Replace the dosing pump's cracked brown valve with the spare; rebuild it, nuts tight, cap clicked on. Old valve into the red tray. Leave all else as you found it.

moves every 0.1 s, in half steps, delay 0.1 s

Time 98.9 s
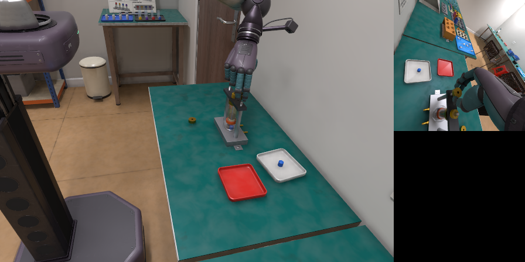C537 R535581400500600500464500407019t515529624i524563625m507564625r490543556l478541551e462501457

R437510492500642500500
R433526493500650502500
R431534493502654502500
R433538495502656502500
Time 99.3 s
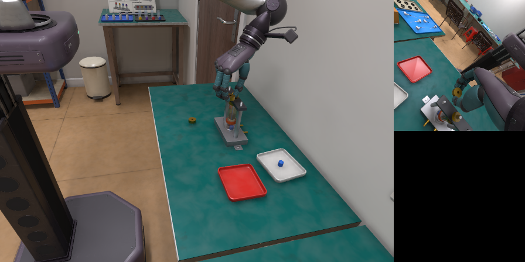C537 R525583399501600499406501465019t515529624i524563625m507564625r490543556l478541551e472504446

R433540495502656502500t502513497
R435542495502656502500e529492449
R437546494504656502500e522490458
R439548494504656502500
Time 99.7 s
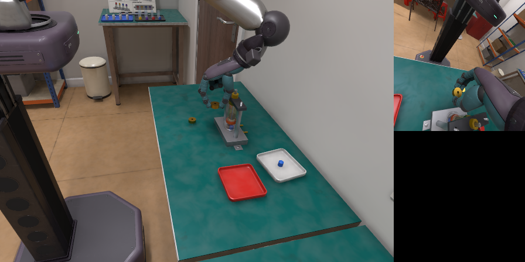C537 R516589398501600499407501537019t515529624i524563625m507564625r490543556l478541551e477503439

R439550494502656500500
R441550496502656500500
R441550496502656500500
R443552496502656500500e497472492
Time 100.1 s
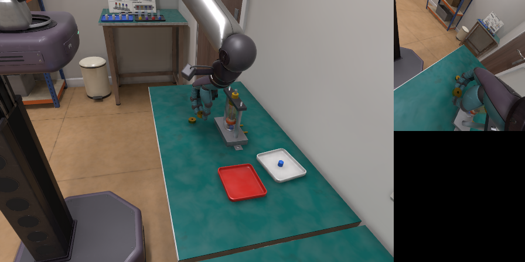C537 R506598398500600500475500597019t515529624i524563625m507564625r490543556l478541551e478499434

R445552494502654500500e494478503
R445556494500654502500
R449558493500654500500
R453560495500654500500e488488517
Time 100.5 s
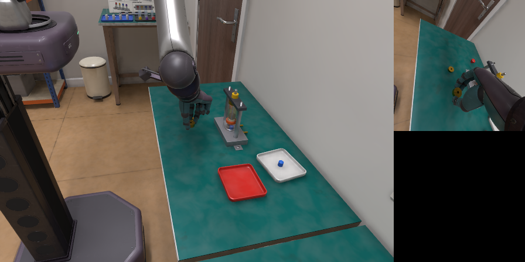C537 R499606398500600501547499588019t515529624i524563625m507564625r490543556l478541551e478496434

R459562494498646500500e485500526
R467562493498614502500e489518527
R477556494498574500500t502510497i499496499m499496498
R488540497t501503499i500499499m500498499
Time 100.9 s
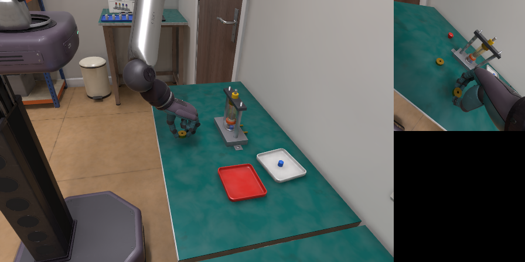C537 R493617397500600501595500530020t515529624i524563625m506564625r490543556l478541551e476496438

Rt500499500i500501500m500501500
Rt500497500i500503500m501503500
R500502500500502500500t500495500i500505500m500505500
Rt500493500i500507500m500507500r500498504l500499502
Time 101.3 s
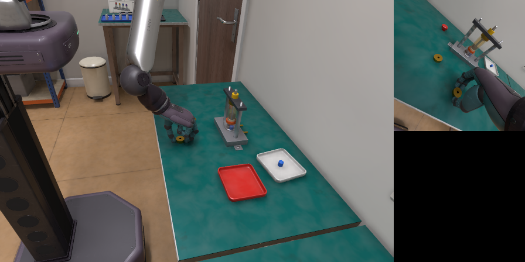C537 R493620397500600500597500524025t515527624i524566625m507566625r490543556l478541551e476499439

Rt500495500r500499504l501498505
Rt500498500r500498507l500499504
hold
Rr500500503l500500502
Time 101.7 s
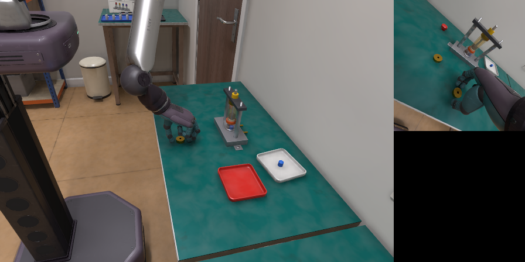C537 R493620397500600500597500523036t515521624i524572625m507573625r490540563l478540556e476498439

Rr500500502
Rr500500502l501500502
Rr500500502
Rl501500502
hold
R498494498t500498500i499502500m500502500
R498474498l500499501
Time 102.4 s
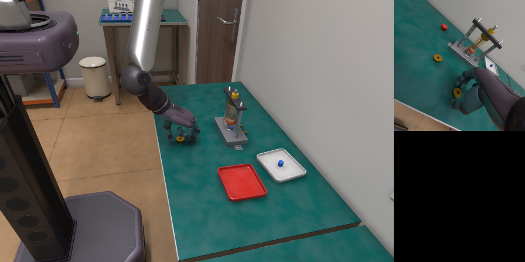C537 R493620397500600500597500523036t515521624i524572625m507573625r490541566l479540559e476498439

R502446500
R515414505e468408503
R531388511e452376501
R548374517e435358497
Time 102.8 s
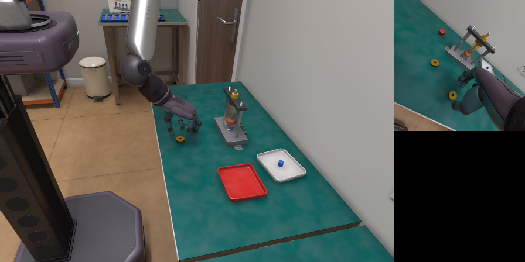C537 R495609398500600500597500524040t515520624i523574625m507575625r490540566l478539560e472487439

R563368522e424350486
R571368525e417356476
R579370528e416366465
R585374529e421382456
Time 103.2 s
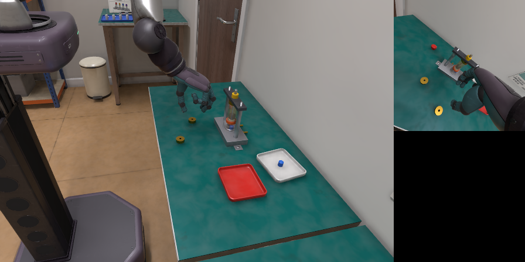C537 R504591401500600500597500524040t515519624i523574625m507575625r490540566l478539560e463469437

R592380533e429400451
R600390534e445424453
R606408535e466454463
R602456534
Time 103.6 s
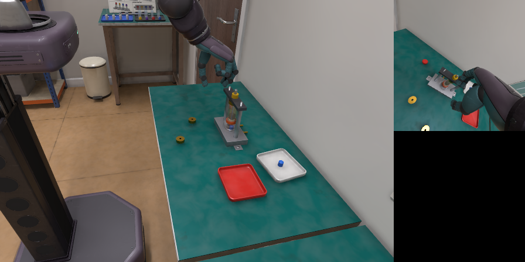C537 R520572408500600500597500524040t515519624i523574625m507575625r490540566l478539560e451451429

R589508529
R561566522
R535600512t500505500i500496500m500496500
R513606505
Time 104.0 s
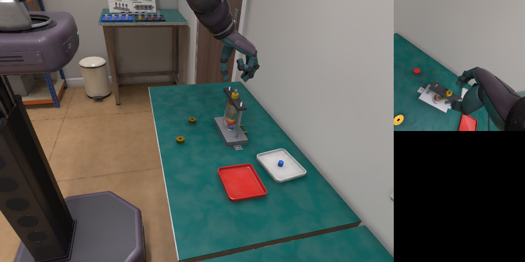C537 R532575412499600500597501524040t515520624i523574625m507574625r490540566l478539560e455454429

R502592500t500505500m500496500e552580533
R500560498t500504500i500496500m500496500
Rt500504500m500496500
Ri500496500m500496500
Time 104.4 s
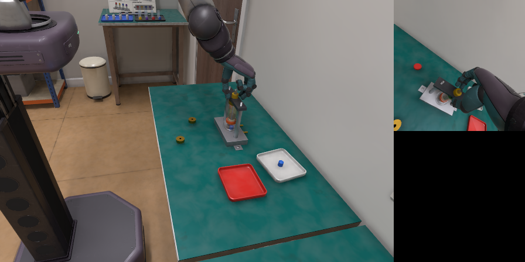C537 R533588412500600500597500524028t515526624i523569625m507569625r490540566l478539560e464466434

Rt500499500i500496500m500496500
R498500498t500501500i500501500m499500500
Rt500507498i500499499m499498499r500500499l501500499
Rt501514496i500496499m500496498r500500497l501500497
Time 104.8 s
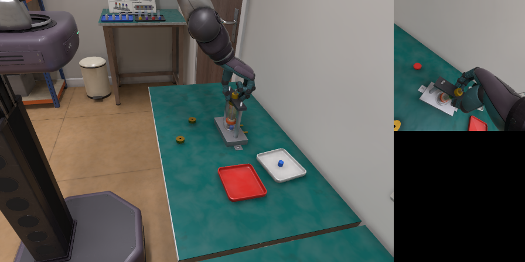C537 R533589412500600500597500524026t515526624i523567625m506567625r490540566l478539560e464468434

Rt501516496i499494499m500494498
Ri499493499m500493498r500500497l501500497
Ri499493498r500500497l501501497
hold
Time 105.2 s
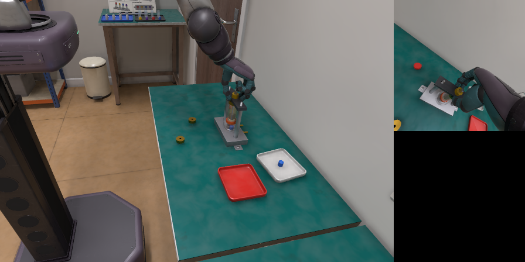C537 R533589412500600500597500524023t515529624i523567625m506567625r490540562l479539556e464468435

R498492498r500500497l500500498
R498484498l500500498
R498472498r500501497l500500498
R498462498
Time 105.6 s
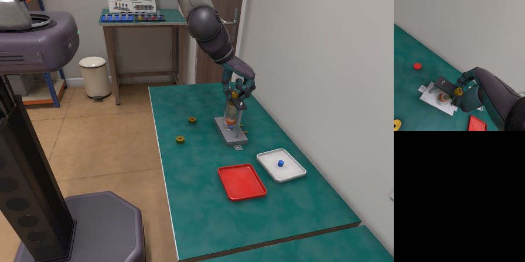C537 R533588412500600500597500524023t515528624i523567625m506567625r490540559l479540553e463466434

R498456498r500501498l500501498
R500452498
R500456498
R500462498r500501499l500501499
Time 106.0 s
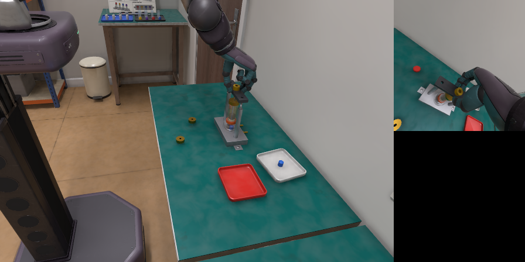C537 R533581412500600500597500523023t515528624i523567625m506567625r490541557l478541551e460460431

R498474500
hold
hold
hold
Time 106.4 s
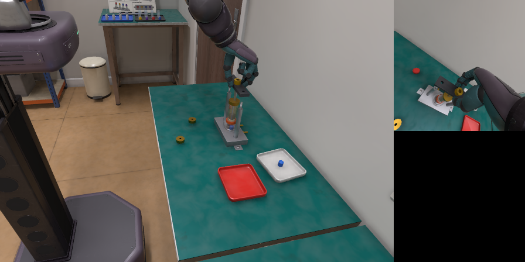C537 R533578412500600500597500523023t515528624i523567625m506567625r490542556l478541551e459458430

hold
R490490485
R479484470
R464494447e499494490
R451512431
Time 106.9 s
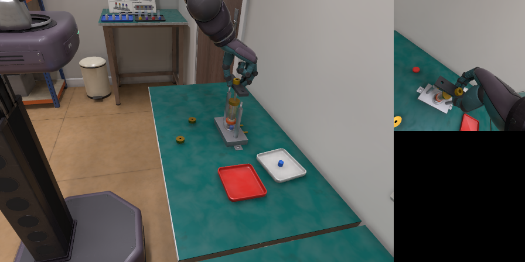C537 R530577409500600500597500523023t515528624i523567625m506567625r490542556l478541551e458457429

R443534419
R439548414
R439558412
R439564414
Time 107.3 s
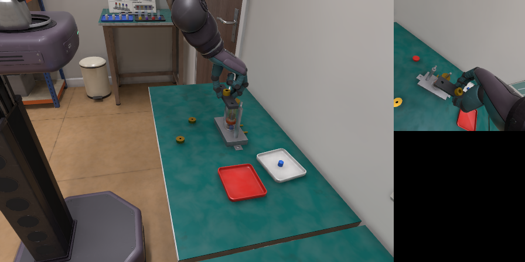C537 R522583396500600500597500524023t515528624i523567625m506567625r490542556l478541551e463461426

R441570418
R441574420e563576469
R444580421e565584465
R446584425e564592461
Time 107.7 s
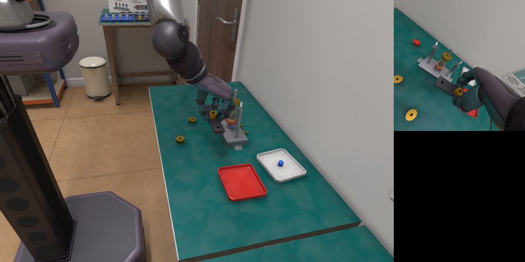C537 R513595384500600500597500524023t515528624i523567625m506567625r490542556l478541551e472471422

R451588431
R455592438
R463592452
R472588465
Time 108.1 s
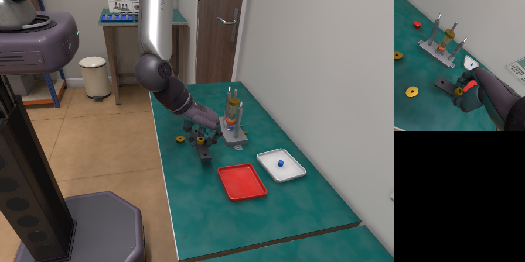C537 R506609374500600500597500524023t515528624i523567625m506567625r490542556l478541551e482486414

R484574480
R491558489t501510498i499495499m500494498r500501500
R496536496t500503499i500498499m500498499
Rt500499500i500501500m500501500r500499500
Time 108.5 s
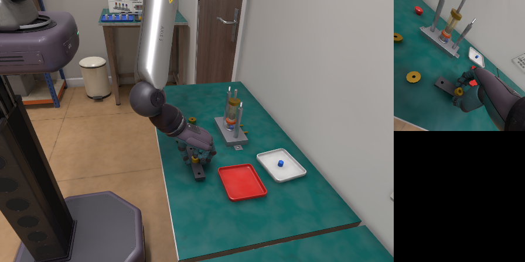C537 R504619371500600500597500524024t515528624i523567625m507567625r490542556l478541551e485495411

Rt500497500i500503500m500504500r500499500
Rt500496500i500505500m500505500
Rt500493500i500507500m500506500r500499504l501498502
Ri500504500l501498505
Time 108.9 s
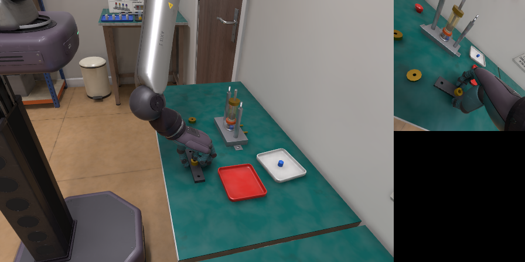C537 R504620371500600500597500523034t515523624i523572625m507572625r490541557l478541551e486497410

Rr500499507l500499504
Rl500500506
Rr500500504l500500504
R498494500t500494500i500506500m500506500l500500504
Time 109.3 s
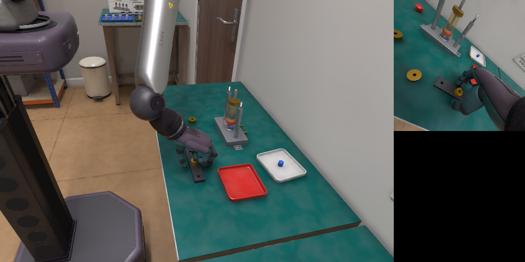C537 R504620371500600500597500523040t515519624i523574625m507574625r491540563l478539557e486497410

R498474500t500493500i500507500m500507500r500500502e495482509
R500452500e488462515
R502448504506510501500
R505456510510520503500
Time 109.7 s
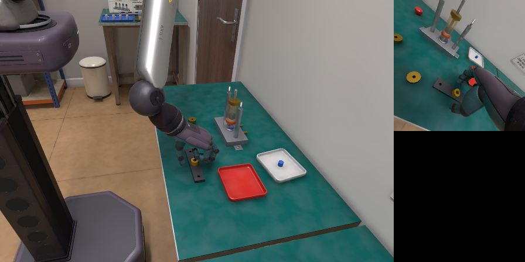C537 R504615371500600500597500523053t515513624i523581625m507581625r491540566l478539560e484493412

R508470515514530503500
R510478521516534502500
R510486523518534500500
R513488525518534500500
